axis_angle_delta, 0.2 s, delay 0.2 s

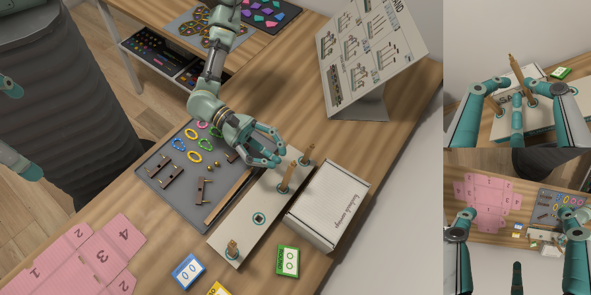R 452 23 436, 0 0 -100, 0 100 0, 142, tips 0 -82 147, 71 41 147, -71 41 147. L 535 438 133, 94 32 -11, 33 -94 12, 26, tips 0 21 146, 18 -11 146, -18 -10 146. Base. Camera 742 191 690, -46 23 -86, 50 87 -3

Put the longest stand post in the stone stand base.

right position: 0.1 0.0 0.0; rotation: 0.81 -0.52 -0.27 0.1
left position: -0.6 -1.2 -0.8; rotation: -0.73 0.41 0.54 20.3; gripper: 3.0; thumb: 0.0 0.2 0.1; index: 0.2 -0.1 0.1; middle: -0.2 -0.1 0.1
base: 0.0 0.0 0.0
